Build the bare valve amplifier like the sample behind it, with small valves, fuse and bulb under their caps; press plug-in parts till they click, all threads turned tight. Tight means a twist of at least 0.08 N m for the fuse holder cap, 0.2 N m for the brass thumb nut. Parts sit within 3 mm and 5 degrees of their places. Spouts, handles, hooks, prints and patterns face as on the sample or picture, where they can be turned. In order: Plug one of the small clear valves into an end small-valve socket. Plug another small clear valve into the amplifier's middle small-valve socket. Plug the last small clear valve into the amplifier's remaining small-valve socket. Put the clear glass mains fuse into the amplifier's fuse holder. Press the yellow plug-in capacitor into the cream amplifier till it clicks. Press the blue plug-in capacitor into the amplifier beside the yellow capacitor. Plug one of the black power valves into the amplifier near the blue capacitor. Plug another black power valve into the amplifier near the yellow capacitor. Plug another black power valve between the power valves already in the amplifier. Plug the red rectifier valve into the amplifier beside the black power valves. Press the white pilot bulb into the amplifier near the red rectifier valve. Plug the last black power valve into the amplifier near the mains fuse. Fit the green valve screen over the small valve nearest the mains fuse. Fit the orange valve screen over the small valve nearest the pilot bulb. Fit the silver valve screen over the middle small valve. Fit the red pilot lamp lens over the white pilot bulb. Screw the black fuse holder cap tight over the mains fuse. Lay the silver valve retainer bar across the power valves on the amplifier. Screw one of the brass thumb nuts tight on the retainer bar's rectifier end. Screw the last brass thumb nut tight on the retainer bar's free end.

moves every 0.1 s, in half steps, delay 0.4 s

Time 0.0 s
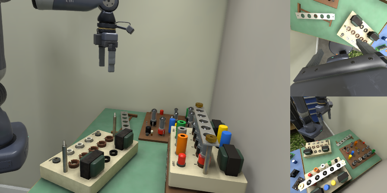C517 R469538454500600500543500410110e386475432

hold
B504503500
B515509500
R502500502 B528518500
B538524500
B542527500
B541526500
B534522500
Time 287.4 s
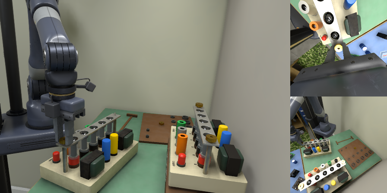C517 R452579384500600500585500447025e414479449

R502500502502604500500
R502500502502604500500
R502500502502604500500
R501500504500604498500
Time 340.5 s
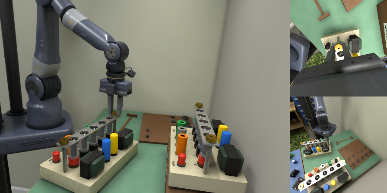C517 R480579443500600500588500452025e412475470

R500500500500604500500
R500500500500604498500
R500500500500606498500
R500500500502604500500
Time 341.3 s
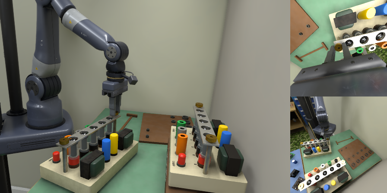C517 R480579443500600499452500412025e412475470

R500500500500606500500
R500500500500606498500
R500500500500602498500
R500500500500604498500
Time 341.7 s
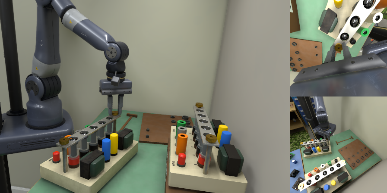C517 R480579443500600500404500471025e413475470

R500500500500604498500
R500500500500604498500
R500500500500604498500
R500500500502604500500
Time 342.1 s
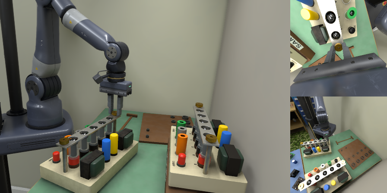C517 R480579443500600500412500548025e413475470

R500500500502604500500
R500500500500580500500
R500500500500538500500
R500500500500510500500
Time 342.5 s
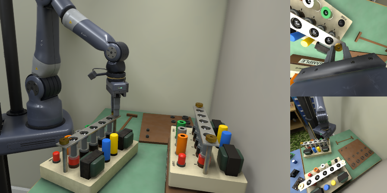C517 R480579443500600500472500596025e412475470

hold
hold
hold
hold
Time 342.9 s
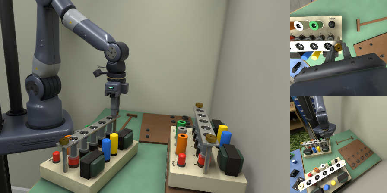C517 R480579443500600500518500598025e413475470

hold
R500502500
hold
hold
R500502500500500500510
R500502500500500500508
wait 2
R500498500500478500500
R500498500500440500500
R500498500500412500500
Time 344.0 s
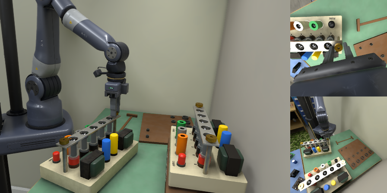C517 R480580443500600500519500598033e413475470

R500500500500406500500
R500500500500404500500
R498500500500402500500
R498500500500404500500
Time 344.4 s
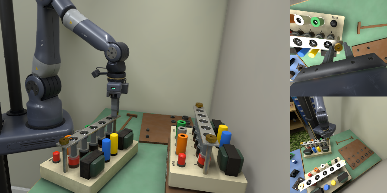C517 R480580443500600500497500600033e413475470

R500500500500404500500
R500500500500404500500
R500498500498404500500
R500498500498404500500
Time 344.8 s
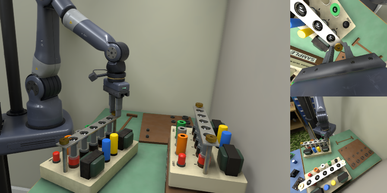C517 R480580443500600500432500573033e413475470

R500500500500404500500
R500500500500404500500
R500500500500404500500
R500500500500404500500
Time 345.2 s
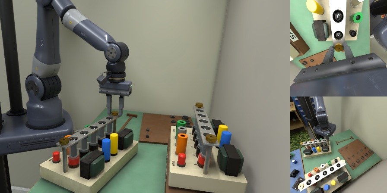C517 R480580443500600500400500509033e413475470

R500500500500406500500
R498500500500426500500
R498500500498464500500
hold
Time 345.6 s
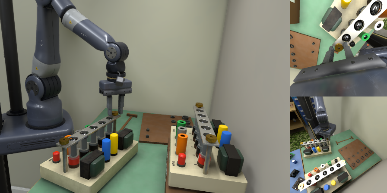C517 R480580443501600500420500439033e413475470

R500498500500500502500
hold
R500500500500500500500
R500500500500500500467
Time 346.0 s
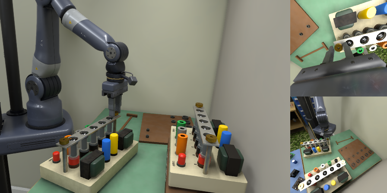C517 R480580443501600500460500408033e412475470

hold
hold
hold
R500500500500524498500
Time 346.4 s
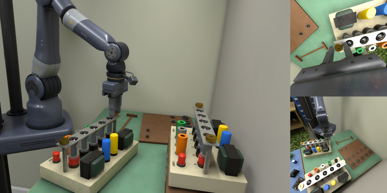C517 R480580443500600500461500408033e413475470

R500500500500564498500
R500500500500592500500
R500500500502602500500
R500500500502604500500
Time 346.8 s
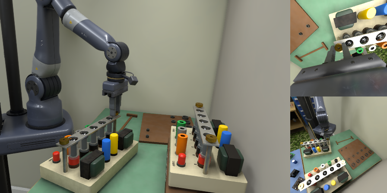C517 R480580443500600500461500408024e413475470

R500500502502604498500
R500500502500604498500
R500500502500602498500
R500500500500604498500
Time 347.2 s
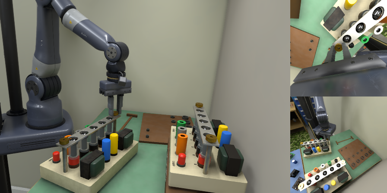C517 R480580443500600500415500447024e413475470

R500500500500604498500
R500500500500604498500
R500500500500604498500
R500500500500606498500
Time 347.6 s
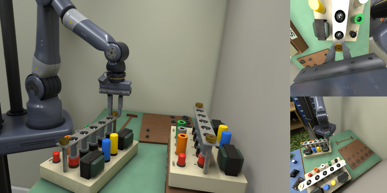C517 R480580443500600499402500521024e413475470

R500500500500606498500
R500500500500584500500
R500500500502540500500
R500500500500512500500
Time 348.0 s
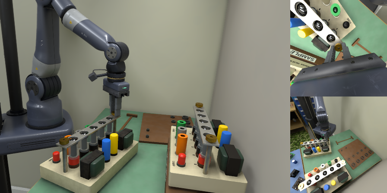C517 R480580443500600500446500584024e413475470

R500500500500504500500
hold
R500500500500510500500
R500500500500524500500
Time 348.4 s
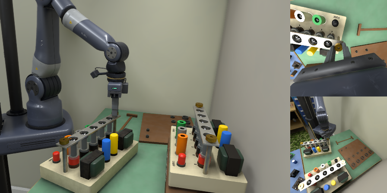C517 R480580443500600500498500600024e413475470

R500500500500528500500
hold
hold
hold
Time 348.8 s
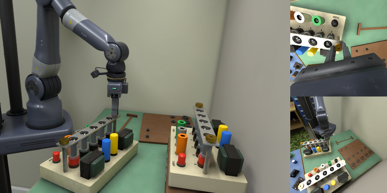C517 R480580443500600500501500600024e413475470

R498500500500502500540
R498500500500502500540
R500500500500502500540
R500500500500502500540
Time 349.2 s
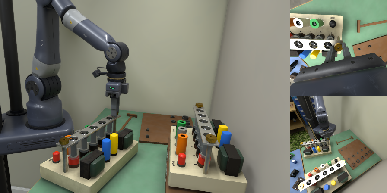C517 R480580443500600500512500599025e413475470

R500500500500500500540
R500498500500500500540
R500498500500500500540
R500500500500500500538
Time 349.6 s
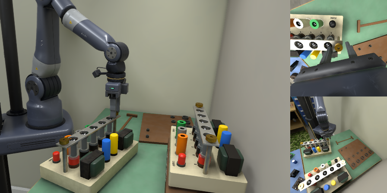C517 R480580443500600500513500599050e413475470

hold
hold
hold
hold
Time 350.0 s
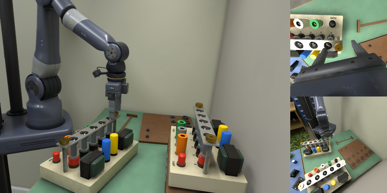C517 R480580443500600500513500599086e413475470

hold
hold
R500486500
R500464500
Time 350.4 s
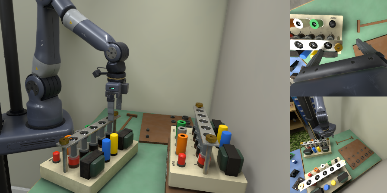C517 R480580443500600500513500599110e413475470

R498440502
R496420501
R485410506
R472408510
R464424513
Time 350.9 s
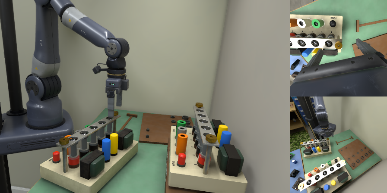C517 R480574443500600500513500599110e411475470

R462450515
R470472512
R485488506
hold
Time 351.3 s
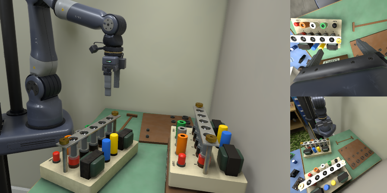C517 R475555445501600500513500599110e400474475

hold
hold
hold
hold
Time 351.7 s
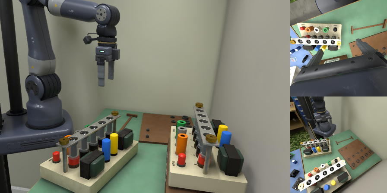C517 R470549447501600500513500599110e392474478

hold
hold
hold
hold
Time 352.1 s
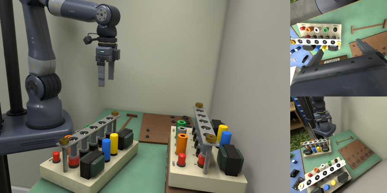C517 R470550447500600500513500599110e393474478

hold
hold
hold
hold
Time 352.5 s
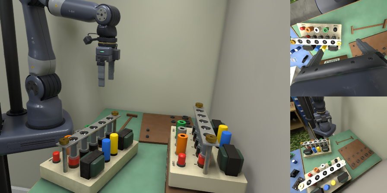C517 R470550447500600500513500599110e393474478

done
